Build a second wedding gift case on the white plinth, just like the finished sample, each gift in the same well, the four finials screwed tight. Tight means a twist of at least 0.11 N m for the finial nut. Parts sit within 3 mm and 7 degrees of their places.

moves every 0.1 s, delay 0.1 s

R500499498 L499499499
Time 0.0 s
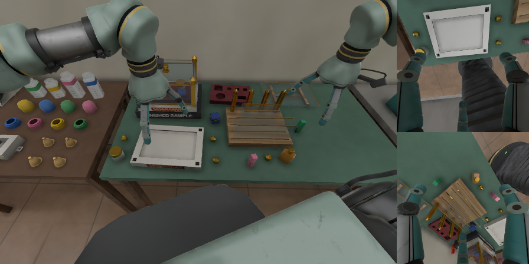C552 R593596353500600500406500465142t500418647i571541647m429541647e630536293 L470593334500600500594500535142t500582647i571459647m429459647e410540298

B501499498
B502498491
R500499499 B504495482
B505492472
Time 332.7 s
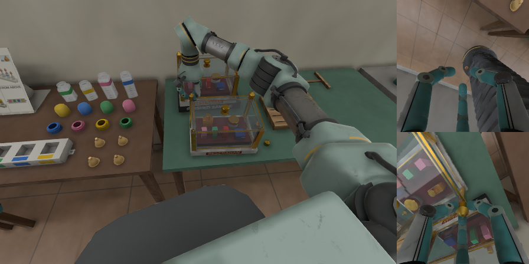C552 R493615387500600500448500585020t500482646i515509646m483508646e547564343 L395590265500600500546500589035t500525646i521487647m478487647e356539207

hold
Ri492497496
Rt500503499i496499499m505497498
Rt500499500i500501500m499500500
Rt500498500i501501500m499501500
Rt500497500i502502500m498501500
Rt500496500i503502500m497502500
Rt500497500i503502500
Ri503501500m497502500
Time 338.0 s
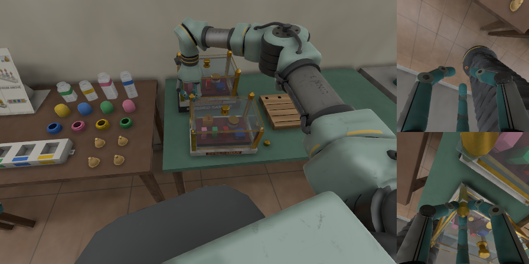C552 R493616387500600500600500501020t500483645i516509646m484509646e547548344 L395591265500600500546500589035t500525646i521487647m478487647e356539207

R501498499501577500500
R500498500500577500500
R500499499500577500500
R500499499500577500500e499511499
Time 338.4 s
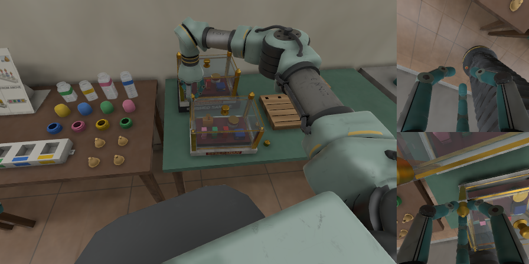C552 R493616387500600500569500427020t500483645i516509646m484509646e548550344 L395591265500600500546500589035t500525646i521487647m478487647e356539207

R500499499500577500500
R500499499500577500500
R500498499500577500500
R500499499500577500500
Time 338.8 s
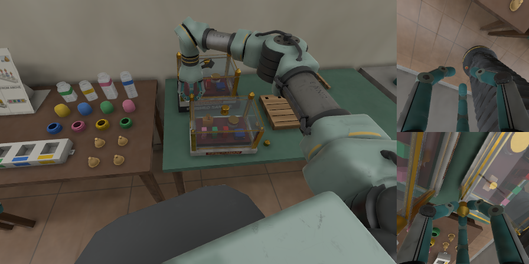C552 R493616387500600500493500400019t500483646i516508646m484509646e548553344 L395591265500600500546500589035t500525646i521487647m478487647e356539207

R501499499501577500500i484495492
R501499499501577500500
R500499499500577500500
R500499499500577500500e497514499
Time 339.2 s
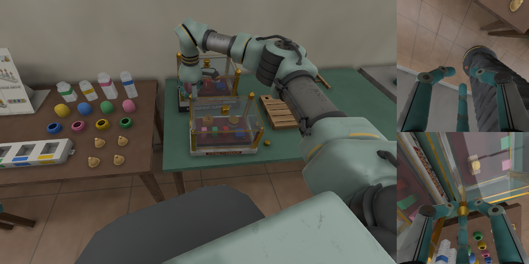C552 R493616387500600500422500437019t500483646i515509646m484508646e548555344 L395591265500600500546500589035t500525646i521487647m478487647e356539207

R500498499500577500500
R500499499500577500500
R500499499500577500500
R500499499500573500500
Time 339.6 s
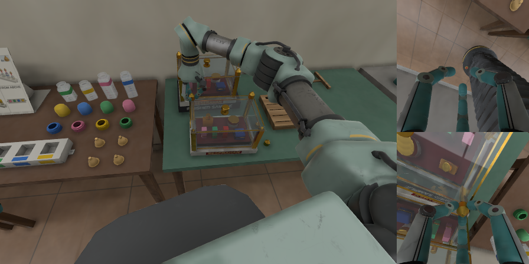C552 R493615387500600500401500514019t500482646i515509646m484508646e548559343 L395590265500600500546500589035t500525646i521487647m478487647e356539207

R500499499500566500500
R500499499500554500500
R500499499500541500500
R500498499500528500500t500508496i488496494m512494494
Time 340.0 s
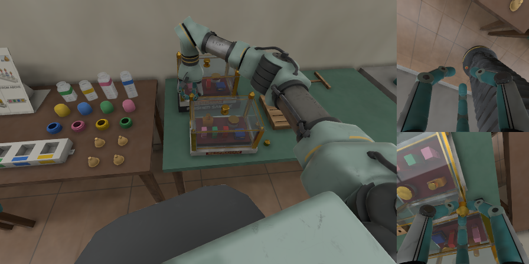C552 R493615387500600500433500574019t500482646i515509646m484508646e547562343 L395590265500600500546500589035t500525646i521487647m478487647e356539207

Rt500506497i490497496m510495496
hold
R501499499
hold
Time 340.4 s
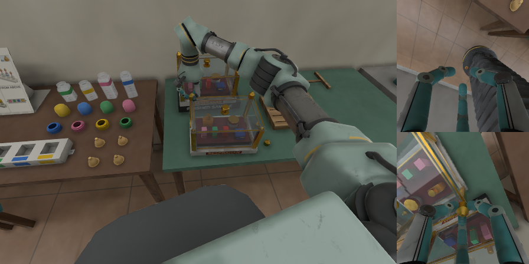C552 R493615387500600500448500585020t500482646i515509646m483508646e547563343 L395590265500600500546500589035t500525646i521487647m478487647e356539207

hold
Rt500505498i493498497m507497497
Rt500501499i498499499m502499499
Rt500499500i501500500m499500500
Rt500498500i502501500m498501500
Rt500497500i503502500m497502500
R501499499t500496500i503502500m497502500
Rt500497500i503502500m497502500
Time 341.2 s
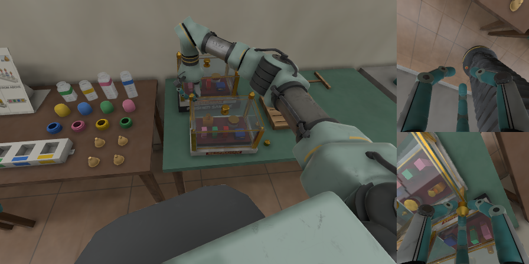C552 R493615387500600500448500585025t500480646i517510646m481509647e547563343 L395590265500600500546500589035t500525646i521487647m478487647e356539207

Ri503502500m498502500
R501499499500498500500t500499500
R501499499500493500500t500499501
R501498499500484500500m500501500
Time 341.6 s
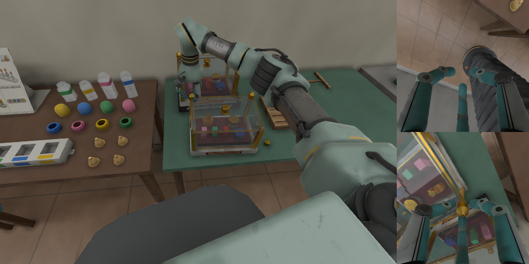C552 R493615387500600500447500585032t500477646i520512646m478511647e547563343 L395590265500600500546500589035t500525646i521487647m478487647e356539207

R501498499500471500500
R501498499500458500500
R501499499500444500500
R501499500500434500500
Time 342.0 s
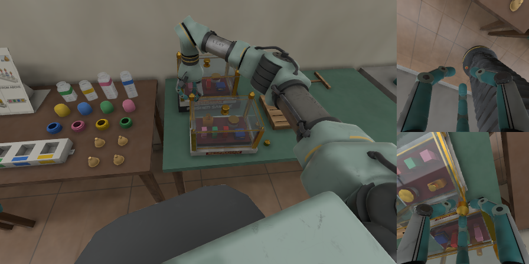C552 R493615387500600500428500569033t500476647i521512646m478512647e547562343 L395590265500600500546500589035t500525646i521487647m478487647e356539207

R501499500500427501500
R501499500500424501500
R501500499500423500500
R501499499500423500500
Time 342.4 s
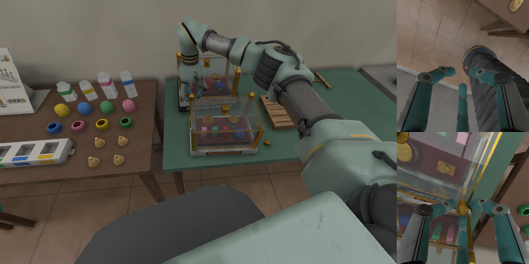C552 R493615387500600500400500503033t500476647i521512646m479512647e548558343 L395590265500600500546500589035t500525646i521487647m478487647e356539207

R501499499500423500500
R501499499500423500500e500494500
R501499499500423501500
R500499499500423501500
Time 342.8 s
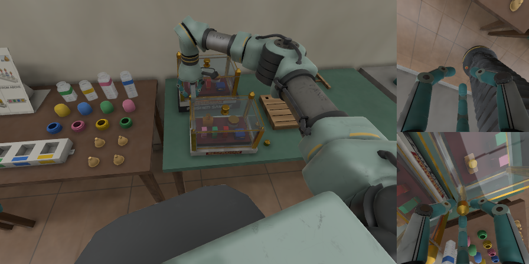C552 R493615387500600500430500428033t500476647i521512646m479512647e548555344 L395590265500600500546500589035t500525646i521487647m478487647e356539207

R501499500500423500500
R500499499500423500500
R500499499500423500500
R500499499500423500500
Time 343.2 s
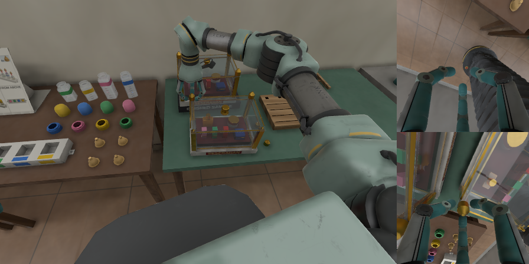C552 R493615387500600500506500400033t500476647i521512646m479512647e548552344 L395590265500600500546500589035t500525646i521487647m478487647e356539207

R501499499500423501500
R501499499500423501500
R501499499500423500500
R501499499500423500500
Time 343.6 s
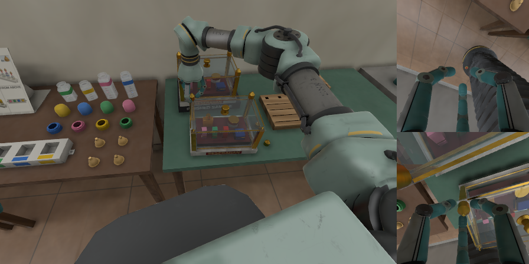C552 R493615387500600500577500436033t500476647i521512646m479512647e548549344 L395590265500600500546500589035t500525646i521487647m478487647e356539207

R501499499500423500500
R501499499500423501500
R501499499500423501500
R501499499500425500500
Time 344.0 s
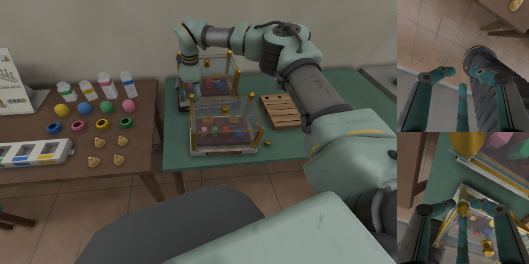C552 R493615387500600500599500514033t500476647i521512646m479512647e547547344 L395590265500600500546500589035t500525646i521487647m478487647e356539207

R501499499500431500500
R500499499500439500500t500506500i496498500m505498500
R501500499500452500500i491495500m509495500
R501500499500465500500t500506500m506496500
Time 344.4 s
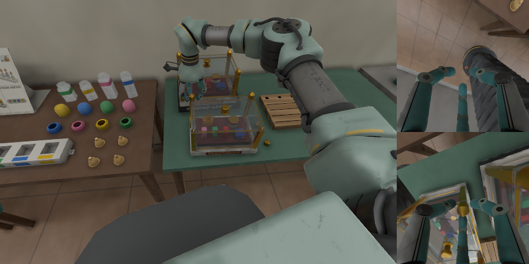C552 R493615387500600500562500578032t500477647i521512646m479512647e547545344 L395590265500600500546500589035t500525646i521487647m478487647e356539207

R501500499500479500500t500506500i496497500m502499500
R501500499500491500500t500504498i496498498m505498497
R501500499500504500500t500508496i491494494m512495494
R501500499500515500500t500511494i485491491m518491491
